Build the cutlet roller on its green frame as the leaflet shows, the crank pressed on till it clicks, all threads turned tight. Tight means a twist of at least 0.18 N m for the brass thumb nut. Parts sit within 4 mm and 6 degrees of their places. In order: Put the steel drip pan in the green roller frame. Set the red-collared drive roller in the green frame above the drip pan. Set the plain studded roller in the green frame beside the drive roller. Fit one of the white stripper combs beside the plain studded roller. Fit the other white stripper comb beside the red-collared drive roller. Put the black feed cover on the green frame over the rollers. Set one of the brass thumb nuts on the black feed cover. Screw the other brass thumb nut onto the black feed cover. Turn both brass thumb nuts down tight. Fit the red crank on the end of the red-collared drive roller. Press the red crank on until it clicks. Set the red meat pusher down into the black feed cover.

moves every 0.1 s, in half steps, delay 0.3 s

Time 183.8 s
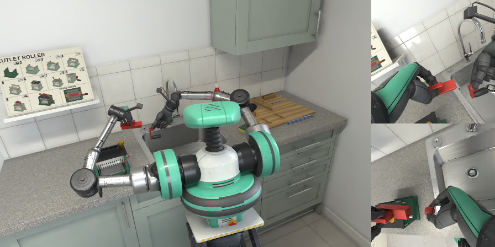C528 R441674571438550440489570570006t515531624i516560625m506545562r490543556l478542551e556636554 L416658563510590542528538412008t515467624i522445626m506443625r488454619l472448610e393664450

B494517513
B496511508
hold
hold
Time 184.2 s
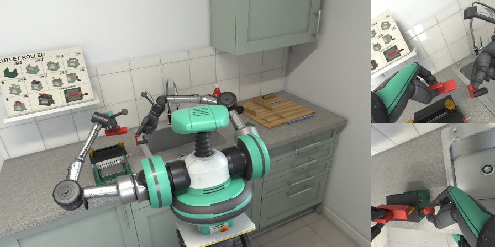C528 R427674561441550437485570570006t515531624i516560625m506545562r490543556l478542551e542636550 L402658551508590542533538413008t515467624i522445626m506443625r488454619l472448610e385664437

hold
Lt504466484r500503499
hold
hold
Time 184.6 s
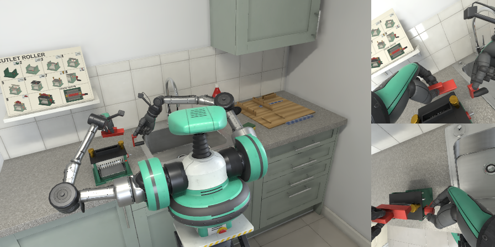C528 R426674560441550436485570569006t515531624i516560625m506545562r490543556l478542551e541636549 L401658550507591542533537413008t515467624i522445626m506443625r488454619l472448610e384664436

Lr500499500
hold
hold
Lr501501499
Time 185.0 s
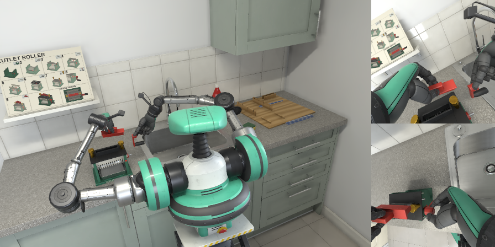C528 R426674560441550436485570570006t515531624i516560625m506545562r490543556l478542551e541636549 L401658550507590542533538413008t515467624i522445626m506443625r488455619l472448610e384664436

hold
R501510497 Lr501503499
R499536491503496501500 Lr500501499
R500564486503494501500
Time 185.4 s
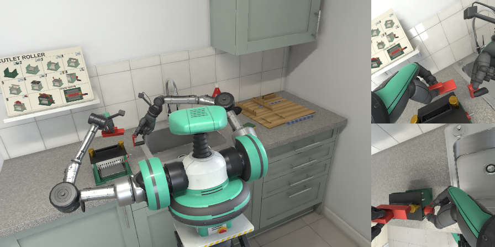C528 R426674560441550436485570569006t515531624i516560625m506545562r490543556l478542551e541636549 L401658550507591542533537413008t515467624i522445626m506443625r489454619l472448610e384664436

R498584480504492502500
R498588480506492501500e498526511
R497572482504492499500e489518505
R498548487503494501500
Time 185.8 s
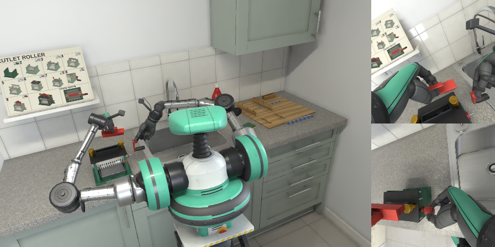C528 R425686557443551435482569570006t515531624i516560625m506545562r490543556l478542551e541640552 L401658550507591542533537413008t515467624i522445626m506443625r488454618l472448610e384664436

R500524493
hold
hold
Lt504465483i498523488r500501500
